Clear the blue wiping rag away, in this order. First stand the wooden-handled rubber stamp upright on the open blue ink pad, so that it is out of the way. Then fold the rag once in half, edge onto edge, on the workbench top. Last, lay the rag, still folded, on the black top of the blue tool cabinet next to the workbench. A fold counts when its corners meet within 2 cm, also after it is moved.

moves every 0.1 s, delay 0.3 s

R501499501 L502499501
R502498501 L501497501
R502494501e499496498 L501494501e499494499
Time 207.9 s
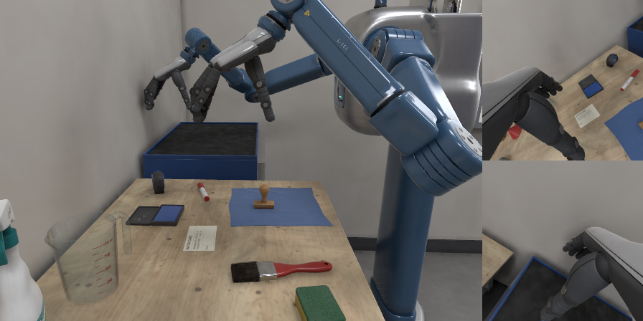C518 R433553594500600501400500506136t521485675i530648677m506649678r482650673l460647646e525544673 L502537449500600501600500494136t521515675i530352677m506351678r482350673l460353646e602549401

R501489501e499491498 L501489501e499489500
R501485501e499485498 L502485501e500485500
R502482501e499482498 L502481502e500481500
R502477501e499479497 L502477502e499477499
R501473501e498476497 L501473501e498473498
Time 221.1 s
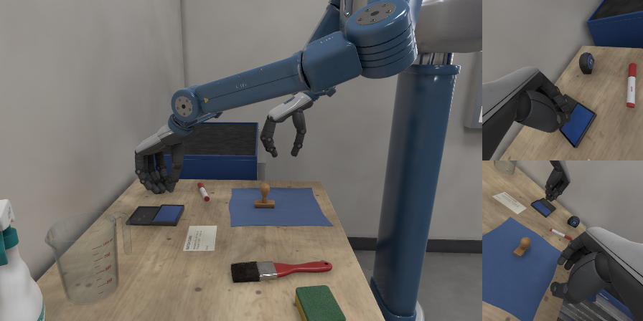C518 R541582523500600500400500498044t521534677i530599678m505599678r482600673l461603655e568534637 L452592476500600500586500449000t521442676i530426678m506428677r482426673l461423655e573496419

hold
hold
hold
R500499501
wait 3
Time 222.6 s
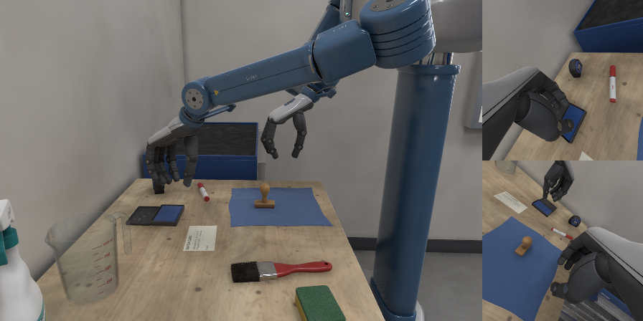C518 R542582522500600500400500498044t521534677i530599678m505599678r482600673l461603655e568534637 L463587479499600499579500438045t521467677i531402679m506399679r482401674l459398657e579490412

L553493513501519498500e512481487
L553495513501518498500
L553499513500518498500
L553503513500518498500
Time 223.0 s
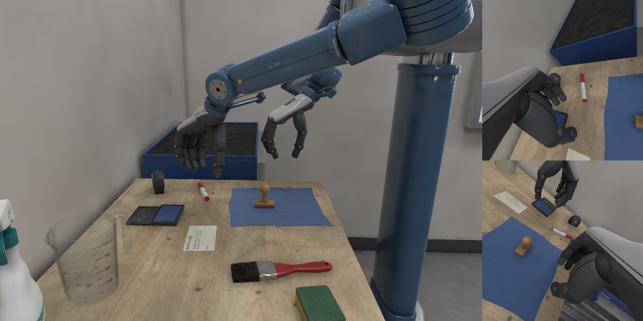C518 R542582522500600500400500498044t521534677i530599678m505599678r482600673l461603655e568534637 L484581483499600499560500420068t521479677i530389678m506389678r482388673l461386655e587480404

L549507512501517499500
L544510511501515498500
L536513509500512498500
L529514507500510498500
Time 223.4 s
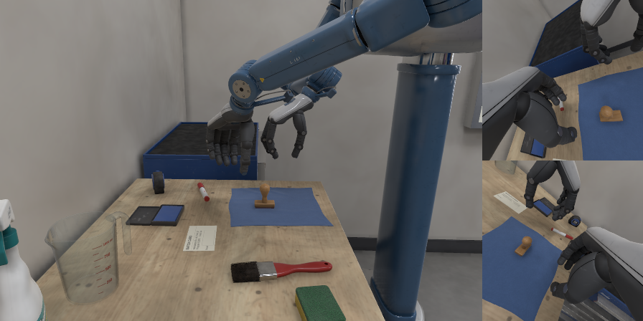C518 R542582522500600500400500498044t521534677i530599678m505599678r482600673l461603655e568534637 L505580488499600499538500407068t521479677i530389678m506389678r482388673l461385655e593473400

L522512506501507499500
L516509505500505499500
L509505503
L503501502500501500500
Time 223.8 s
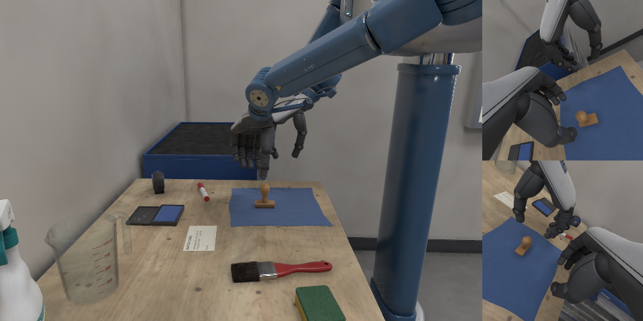C518 R542582523500600500400500498044t521534677i530599678m505599678r482600673l461603655e568534637 L520585491499600500520500402068t521479677i530389678m506389678r482388673l461385655e596473399

L501499501
hold
L501500501t500495500i500502500m500501500r500502500l500503500
L501509500t500492500i500505500m500505500r500505500l500507500
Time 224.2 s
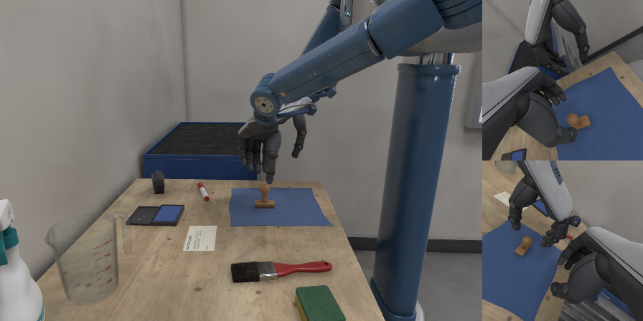C518 R542582522500600500400500498044t521534677i530599678m505599678r482600673l461603655e568534637 L524588492500600500515500401068t521479677i530389678m506389678r482388673l461385655e597474399

L501518500i500505500r500505500
L501523500t500495500i500505500m500505500r500505500l500506500
L501521500t500496500i500505500m500505500r500505500l500506500
L502517500t500496500i500505500m500505500r500505500l500506500
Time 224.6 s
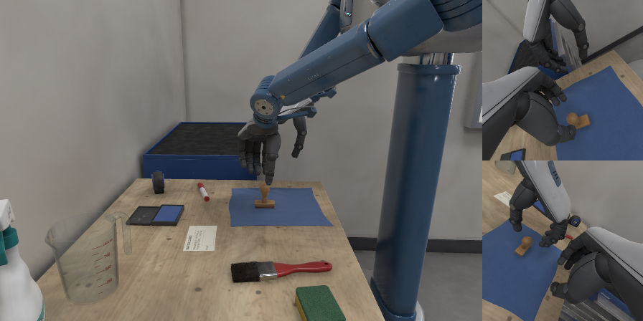C518 R542582523500600500400500498044t521534677i530599678m505599678r482600673l461603655e568534637 L524591492500600500515500401059t521473677i530393678m506392678r482391673l461390655e596475400

L502511501t500496500i500505500m500505500r500505500l500506500
L501505501t500495500i500505500m500505500r500505500l500505500
Lt500495500i500505500m500505500r500505500l500505500
Lt500495500i500505500m500505500r500505500l500505500
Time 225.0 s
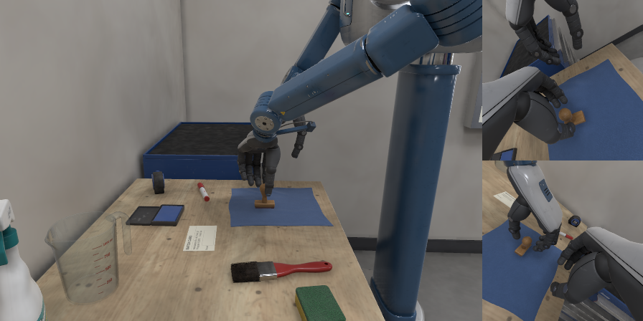C518 R542582522500600500400500498044t521534677i530599678m505599678r482600673l461603655e568534637 L524600491500600500515500401048t521468677i530399678m506398678r482397673l461398655e596481402

Lt500495500i500505500m500505500r500505500l500505500
Lt500495500i500505500m500505500r500505500l500505500
Lt500494500i500505500m500505500r500505500l500505500
Lt500495500i500506500m500505500r500505500l500505500
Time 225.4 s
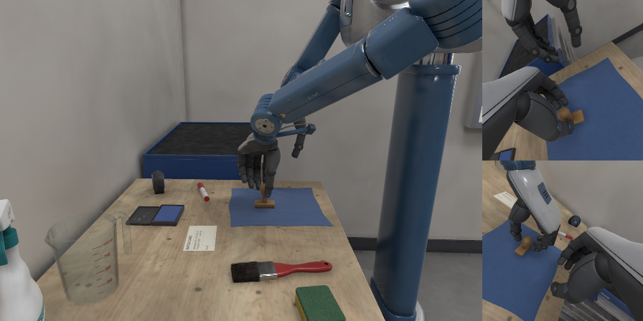C518 R542582523500600500400500498044t521534677i530599678m505599678r482600673l461603655e568534637 L524601491500600500515500401036t522462677i530405678m506404678r482404673l461404655e596482403

Lt500494499i500506500m500505500r500505500l500504500
Lt500499499i500501499m500505500r500505500l500504500
Lt500497499i500503499m500500499r500506500
Lt500490497i500505498m500500499
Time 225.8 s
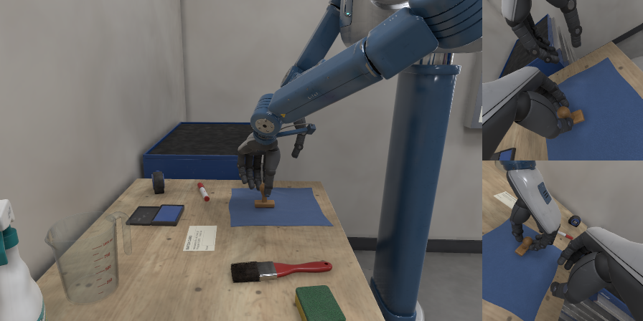C518 R542582522500600500400500498044t521534677i530599678m505599678r482600673l461603655e568534637 L524601491500600500515500401025t522457677i530411679m506411678r482410673l460411655e596482403

Lt501483496i500509498m500502499
Lt501483496m500504499
Li499510497
L501497501m500505498
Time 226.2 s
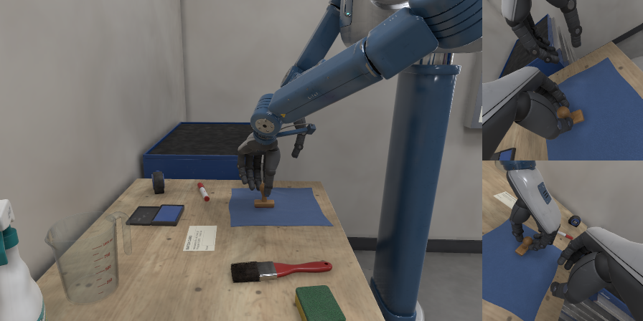C518 R542582522500600500400500498044t521534677i530599678m505599678r482600673l461603655e568534637 L524601491500600500515500401023t521456676i530412678m506411677r482417673l460414655e596482403

L500491501500497500500i499511497m501506498
L498483500500494500500t502486496
L495477499500491500500t502485496
L490475498500489500500t502484495i499511497
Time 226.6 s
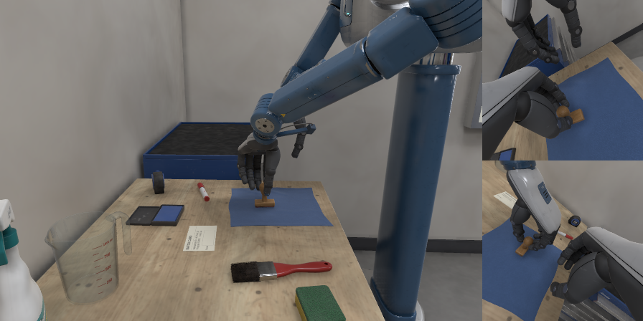C518 R542582522500600500400500498044t521534677i530599678m505599678r482600673l461603655e568534637 L524600491500600500515500401021t521454676i530412678m505411678r482417673l460414655e596482403

L484476498500486500500
L477478496500483500500
L473481495500482500500
L471484493500481501500
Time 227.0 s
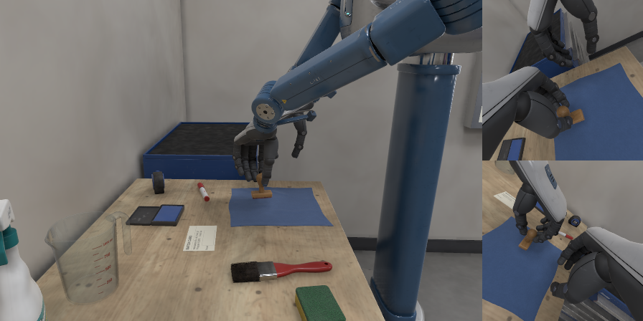C518 R542582522500600500400500498044t521534677i530599678m505599678r482600673l461603655e568534637 L520591490500600500529500404021t522454676i530412678m506411678r482417673l460414655e597476400

L470487493499481501500
L470490493499482501500
L468492494499482501500
L468493493499481501500e493511506
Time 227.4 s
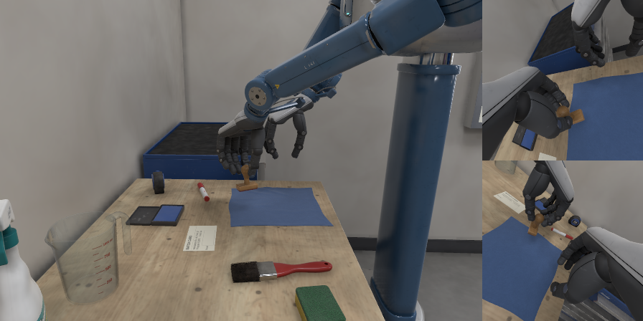C518 R542582523500600500400500498044t521534677i530599678m505599678r482600673l461603655e568534637 L508584488500600501554500416021t522453676i530412679m506411678r482417673l460414655e597473399

L467495493499481501500e493514508
L466496492499482501500e494518510
L466497493499482501500
L466497492499481501500
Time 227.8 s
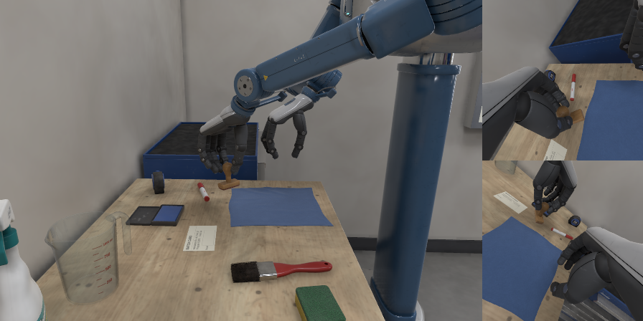C518 R542582522500600500400500498044t521534677i530599678m505599678r482600673l461603655e568534637 L495581485501600500574499433021t522453676i530412679m506411678r482417673l460414655e595477401

L466498492499481501500
L467500492499482502500
L468502493499482502500
L468504494499481501500
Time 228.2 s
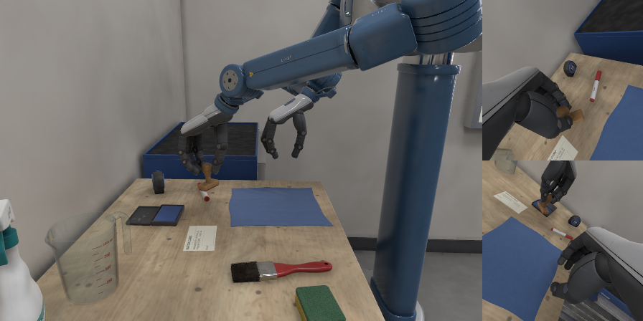C518 R542582523500600500400500498044t521534677i530599678m505599678r482600673l461603655e568534637 L480580481501600501589499455021t522453676i530412679m506411678r482417673l460414655e592485405

L469506494498481501500
L471509494498482501500
L476512495499483501500
L480514496499485501500
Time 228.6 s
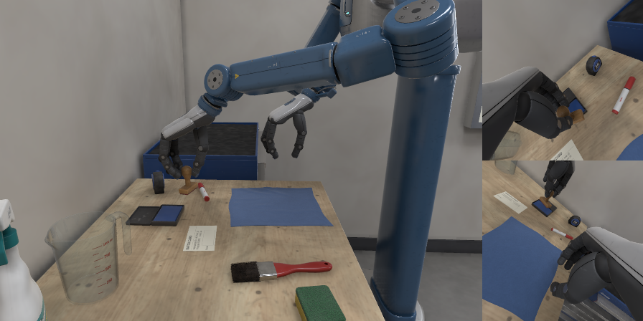C518 R542582522500600500400500498044t521534677i530599678m505599678r482600673l461603655e568534637 L465582478501600502598499481021t522453676i530412679m506411678r482417673l460414655e588495412

L485516497498487501500
L490517499498490501500
L495517500499492500500
L499515501499495500500
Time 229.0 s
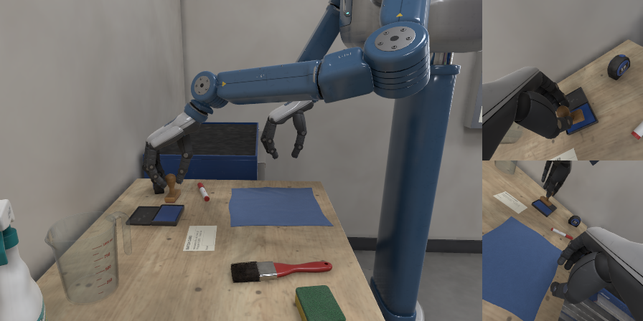C518 R542582523500600500400500498044t521534677i530599678m505599678r482600673l461603655e568534637 L455587475500600501600500504021t522453676i530412679m506411678r482417673l460414655e584506422

L501508501
L502502501499499501500t502485496i499512496m500507497
hold
hold
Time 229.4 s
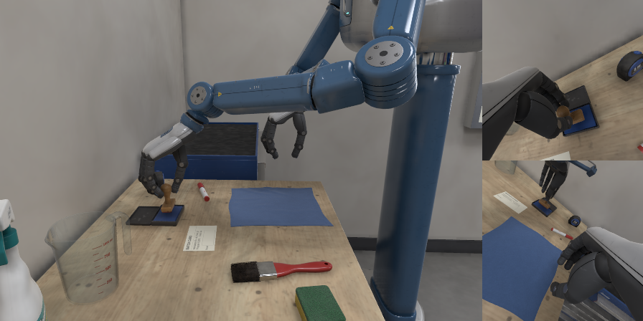C518 R542582523500600500400500498044t521534677i530599678m505599678r482600673l461603655e568534637 L452594475501600501599499514021t522453676i530412679m506411678r482417673l460414655e582512429

L501499501
L501501502
L501503503
L501504503
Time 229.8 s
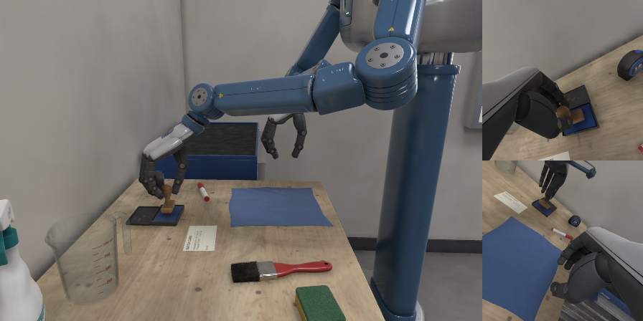C518 R542582522500600500400500498044t521534677i530599678m505599678r482600673l461603655e568534637 L452594475500600500599500515020t522454677i530412678m506412677r482417673l460414655e582513430

L502504503
L502503502
L501503502
L501504501
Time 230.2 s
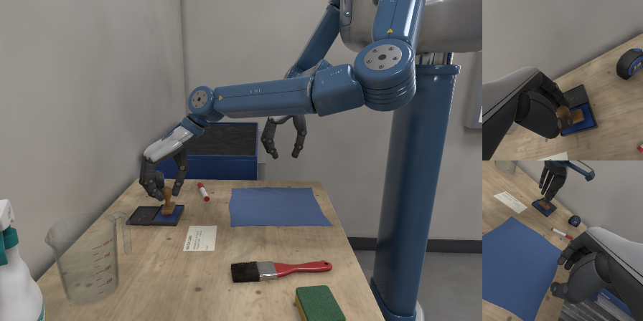C518 R542582523500600500400500498044t521534677i530599678m505599678r482600673l461603655e568534637 L452596475500600500599500515020t522454677i530413678m506412677r482417673l460414655e582513431

L501504501
L502498501
hold
hold
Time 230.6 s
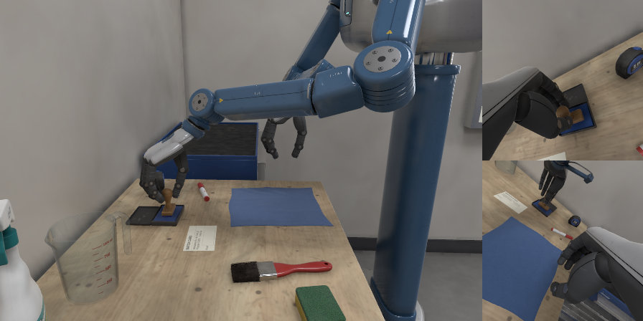C518 R542582523500600500400500498044t521534677i530599678m505599678r482600673l461603655e568534637 L452598476500600500599500515020t522454676i530413678m506413677r482417673l460414655e582514431

hold
hold
hold
Lt501491498i500505499m500502499
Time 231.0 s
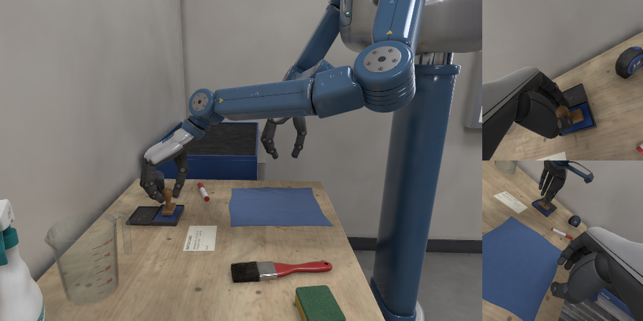C518 R542582522500600500400500498044t521534677i530599678m505599678r482600673l461603655e568534637 L452598476500600500599500515019t522454676i530414678m506413677r482417673l460414655e582514431

Lt500499500i500501500m500501500
L501498501t500501500i500499500m500499500r500499500l500499500
hold
Lt500501500i500499500m500499500r500498500l500498500
Li500499500m500499500r500498500l500498500
Lt500504500i500495500m500495500r500495500l500495500
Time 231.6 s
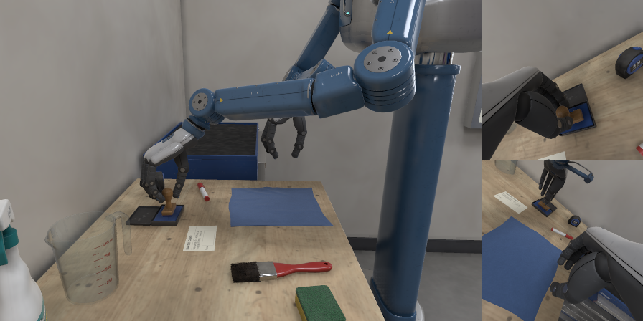C518 R542582523500600500400500498044t521534677i530599678m505599678r482600673l461603655e568534637 L452597476500600500599500515021t522455677i530413678m505412677r482417673l460414655e582514431

Lt500509500i500491500m500490500r500489500l500489500
Lt500510500i500490500m500490501r500489500l500487500
Lt500506500m500494501r500490500
Lm500499501
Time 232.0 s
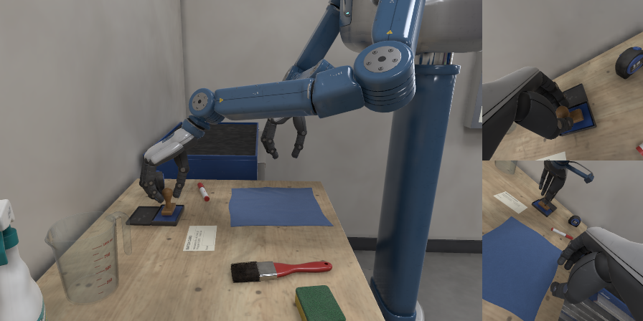C518 R542582522500600500400500498044t521534677i530599678m505599678r482600673l461603655e568534637 L452597476500600500599500515026t522457677i530411678m505410677r482414673l460411655e582514431

hold
L501498501
Ll501499500
L501495501
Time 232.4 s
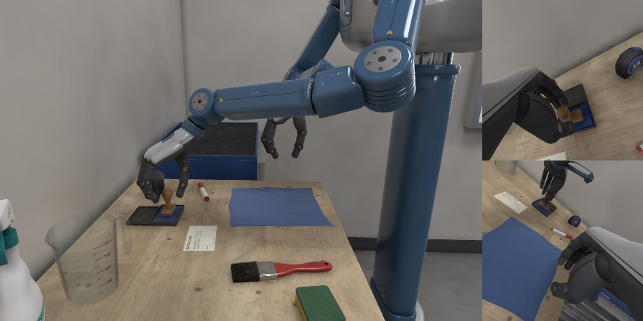C518 R542582522500600500400500498044t521534677i530599678m505599678r482600673l461603655e568534637 L452597476500600500599500515044t522466677i530401678m505400678r482401673l460398655e582514431

L501490501
L501482501
L501474501
L504466500
L510461500500501500500
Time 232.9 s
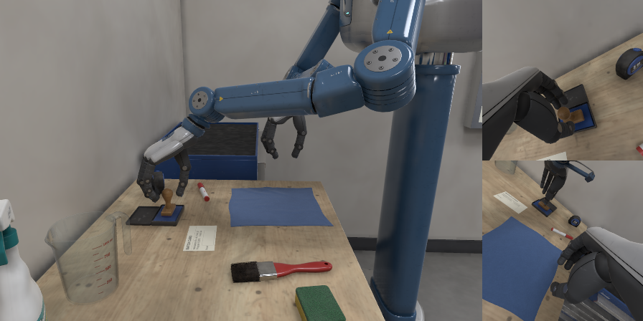C518 R542582522500600500400500498044t521534677i530599678m505599678r482600673l461603655e568534637 L452596476500600500599500515044t522466677i530401678m505401678r482400673l461397655e582514431

L522463500500502500500
L538473498500502499500
L551484498500502499500e529478471
L556491497500502499500
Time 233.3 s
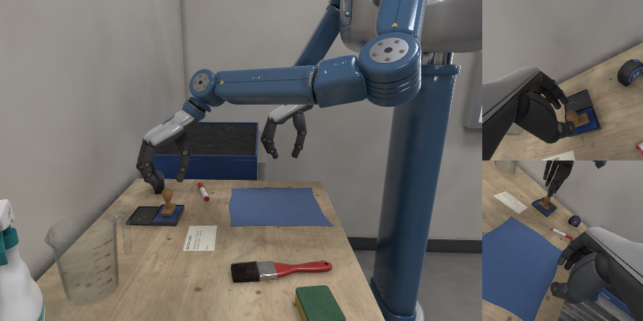C518 R542582522500600500400500498044t521534677i530599678m505599678r482600673l461603655e568534637 L454583475499600500599501515044t522466677i530401678m505401678r482400673l461397655e583510426

L557494497500502499500
L556497497500502498500
L556499497500502498500
L556502498500503498500
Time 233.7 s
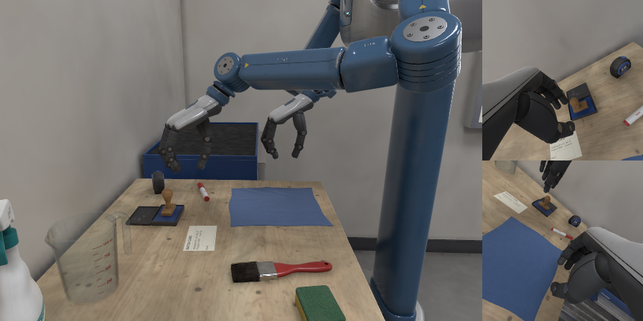C518 R542582522501600500400501498044t521534677i530599678m505599678r482600673l461603655e568534637 L472575474498600500599502512044t522466677i530401678m505401678r482400673l461397655e596501414

L556503497e526464478
L556505497500502499500
L556506496500502499500
L555509497500502498500e514461484
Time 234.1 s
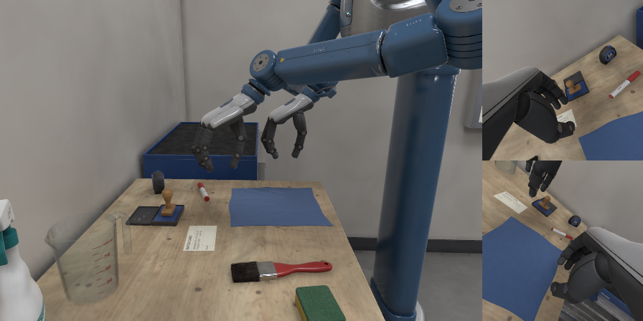C518 R542582523501600500400501498044t521534677i530599678m505599678r482600673l461603655e568534637 L494574473499600500600501509044t522466677i530401678m505401678r482400673l461397655e610489404

L552509497500502498500e507460485
L549510497500502499500
L546510498500502499500
L540509498
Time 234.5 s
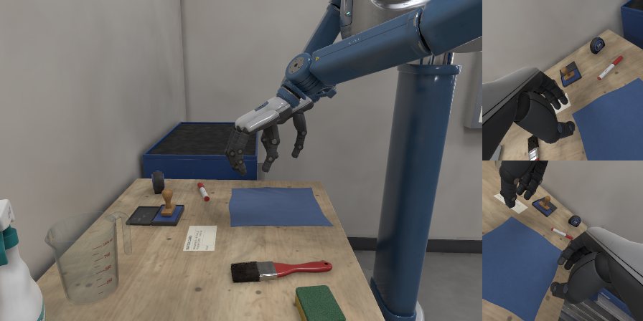C518 R542582522501600500400501497044t521534677i530599678m505599678r482600673l461603655e568533637 L517577471499600500600501506044t522466677i530401678m505401678r482400673l461397655e620473397

L533508498500501498500
L526506498
L518503499500501499500
L510501500
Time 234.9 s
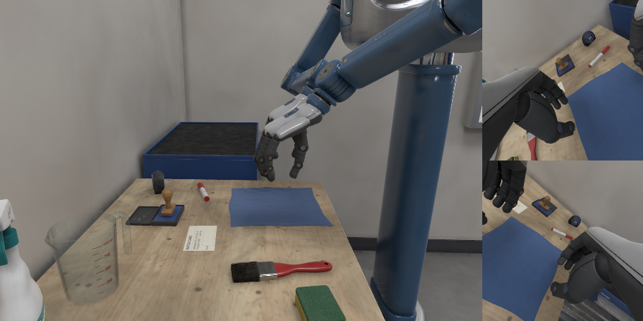C518 R542582522501600500400501498044t521534677i530599678m505599678r482600673l461603655e568534637 L535581469499600500600501504044t522466677i530401678m505401678r482400673l461397655e623461393

L504500501
hold
hold
R499503501 L499503501
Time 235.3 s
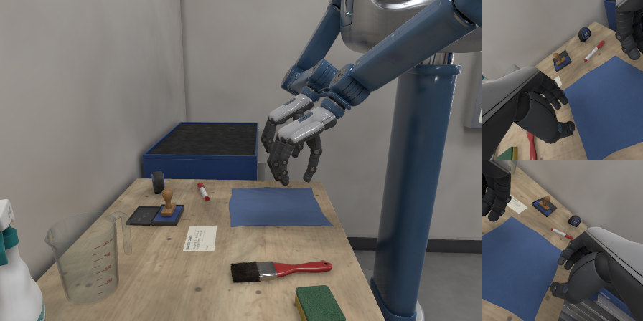C518 R542582522500600500400500498044t521534677i530599678m505599678r482600673l461603655e568534637 L543583468500600500600500503044t522466677i530401678m505401678r482400673l461397655e623457392

R494513501 L494512501
R489525501 L489523501
R485533501500500499500 L485531501500500500500
R484536501 L484534502500500499500
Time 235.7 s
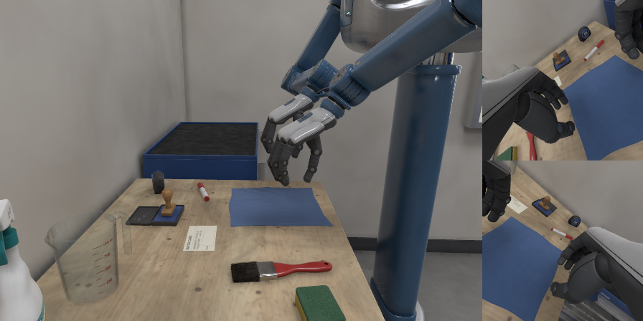C518 R541583522500600500400500497044t521534677i530599678m505599678r482600673l461603655e568534637 L543584469500600500600500503044t522466677i530401678m505401678r482400673l461397655e624458392

R486536502 L486534502
R490534502 L489532502
R494530501 L494529502
R497525501 L497524501
